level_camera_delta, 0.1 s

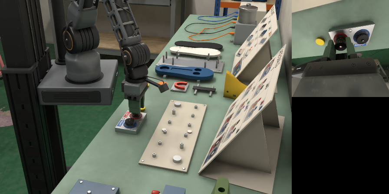R -35 565 1014, 0 100 0, -29 0 -96, 31. Base. Camera 1469, 0 46 89, 100 1 0

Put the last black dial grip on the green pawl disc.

R500503500499500499491 B500500500
